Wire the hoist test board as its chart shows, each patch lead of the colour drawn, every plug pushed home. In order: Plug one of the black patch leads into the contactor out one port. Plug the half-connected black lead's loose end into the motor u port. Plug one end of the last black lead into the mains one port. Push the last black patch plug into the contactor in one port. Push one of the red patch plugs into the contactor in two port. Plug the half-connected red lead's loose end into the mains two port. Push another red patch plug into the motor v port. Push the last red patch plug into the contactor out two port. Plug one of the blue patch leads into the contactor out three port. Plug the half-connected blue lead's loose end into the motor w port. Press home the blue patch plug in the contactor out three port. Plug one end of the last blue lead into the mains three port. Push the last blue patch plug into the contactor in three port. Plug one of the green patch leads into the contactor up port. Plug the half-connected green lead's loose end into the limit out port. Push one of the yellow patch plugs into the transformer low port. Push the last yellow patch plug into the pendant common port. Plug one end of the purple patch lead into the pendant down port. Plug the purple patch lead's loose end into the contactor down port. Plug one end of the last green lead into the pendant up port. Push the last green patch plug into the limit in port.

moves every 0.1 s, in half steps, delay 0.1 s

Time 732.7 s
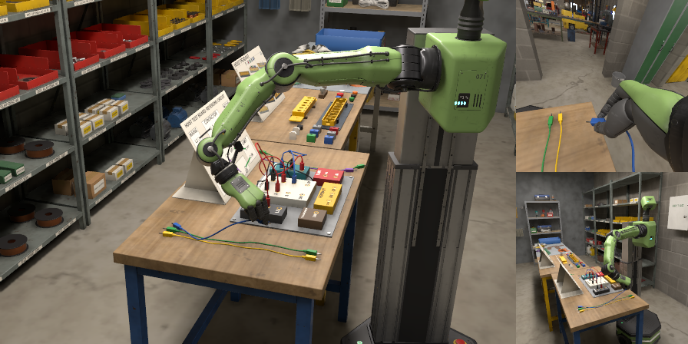C524 R506685595529594519564496423002t515535624i516557626m506545563r490543556e518599637

R489500497495482510500
R492500498495486508500
R493500500497490507500
hold
hold
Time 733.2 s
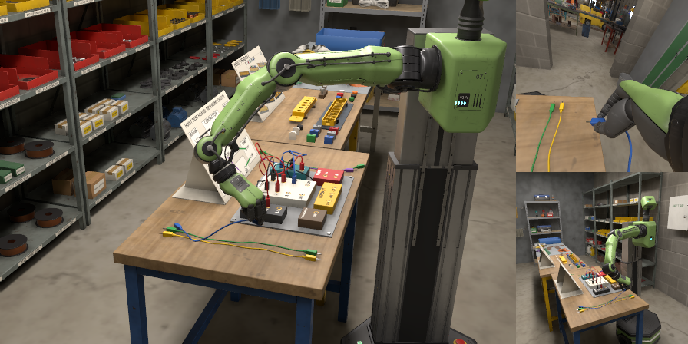C524 R503686595521596518572498431002t515535624i516557626m506545563r490543556e518598634

hold
hold
hold
R502498499
hold
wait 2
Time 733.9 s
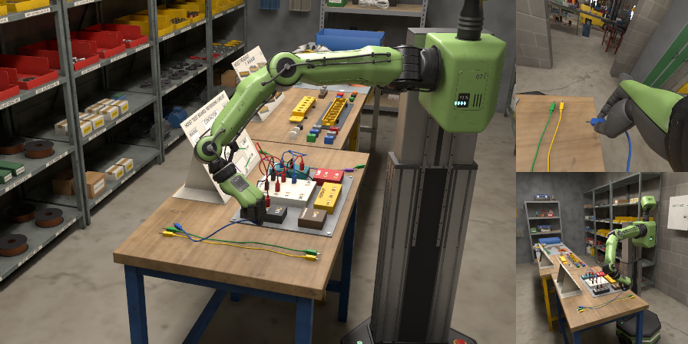C524 R503685595521596519572498431002t515535624i516557626m506545563r490543556e518598634

hold
B498500496
B492500485
R501500502 B484500469
R498500508 B476501453
R498498511 B470502440
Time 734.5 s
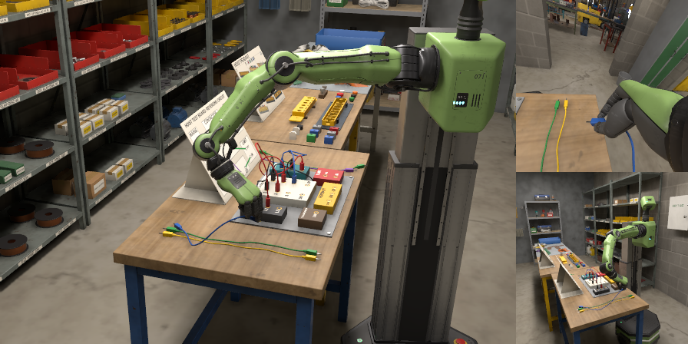C524 R499686606522596518568498427002t515535624i516558626m506545563r490543556e516598650

R499498508499502498500 B466502432
B464502430
R503498500 B464502430
B466502434
B471502443
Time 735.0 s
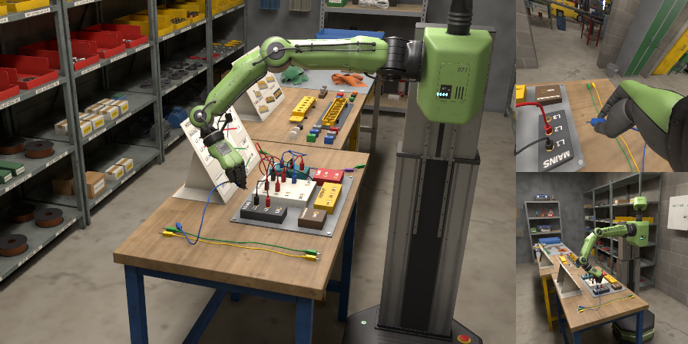C524 R490686663526596511547497412002t515535624i516558626m506545563r490543556e517598701

B477501456
R500500493 B485501472
R500500490 B494500489
R500500490502498501500
hold
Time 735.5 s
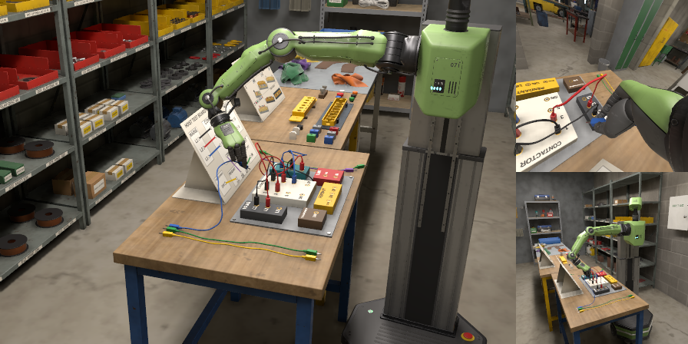C524 R491685690527596508536497407002t515535624i516558626m506545563r490543556e521598719

hold
hold
hold
R501500498
hold
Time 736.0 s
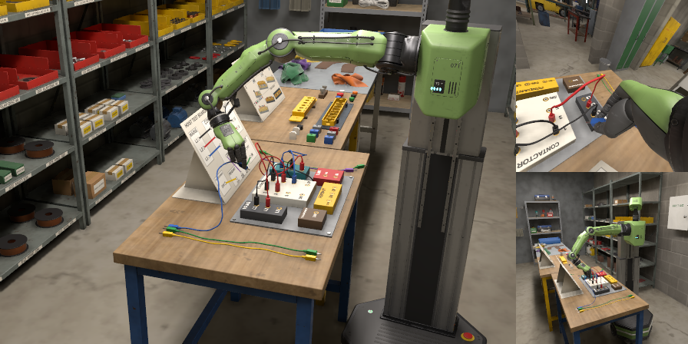C524 R491685689527596508537498407002t515535624i516558626m506545563r490543556e521598719

hold
hold
hold
R500496500
R500486500e500486500
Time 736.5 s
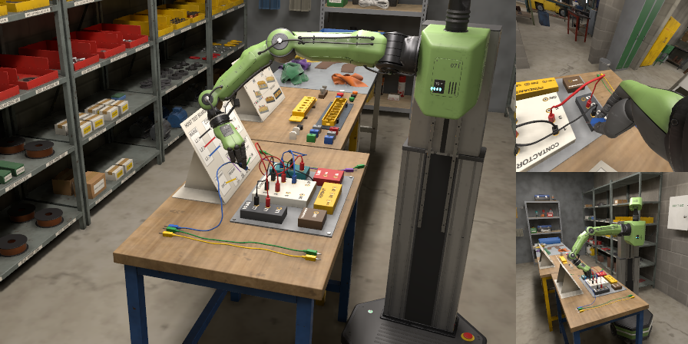C524 R491686689527596508537498407002t515535624i516558626m506545563r490543556e521598719

R501472498e500472500
R503458499e500460500
R503448499e500454500
R502442501e500452500
R502446501e500454500
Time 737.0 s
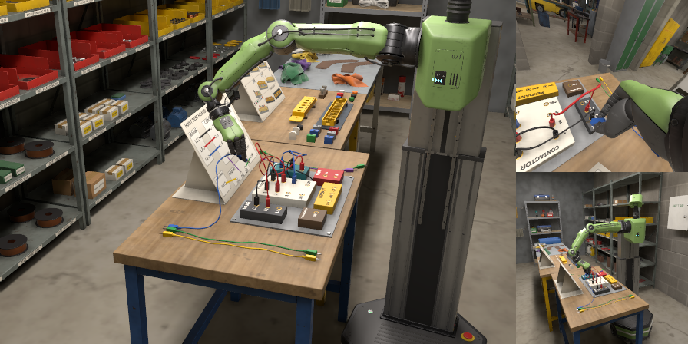C524 R491676689527596508537497407002t515535624i516558626m506545563r490543556e521587718

R502450501e500454500
R503450499e500454500
R503450499e500454500
R503452499e500454500
R503452499e500454500
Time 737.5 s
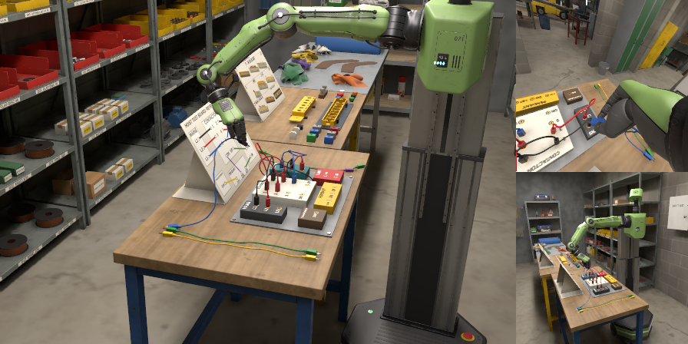C524 R490663689527596508537497407002t515535624i516558626m506545563r490543556e521575718

R504452501e500454500
R503458502e500456500
R503470502e501462503
R502484501
hold
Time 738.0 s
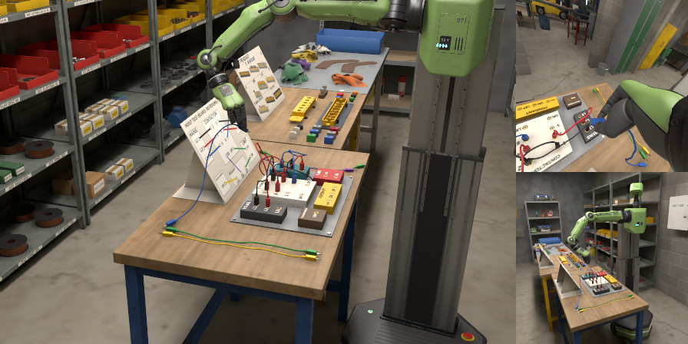C524 R491653689526596508537498407002t515535624i516558626m506545563r490543556e521565719

hold
hold
hold
hold
hold
